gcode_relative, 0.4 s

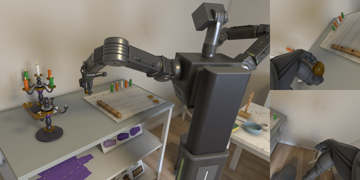R 483 -301 1184, 0 0 -100, 100 0 0, 81, tips 13 -10 103, 18 89 104, 3 90 105, -11 90 102, -24 88 86. L 281 552 1024, 0 0 -100, -98 -22 1, 39, tips 13 -12 104, 20 -64 105, 5 -63 105, -9 -35 47, -18 -35 43. Base. Camera -803 594 1543, 87 -25 -42, -24 -97 9

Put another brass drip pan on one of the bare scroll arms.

T1 G91 G1 X-0.8 Y0.3 Z0.4
T2 G91 G1 X-64.0 Y70.7 Z2.6 A-0.5 B-0.2 C-1.1 S24.1
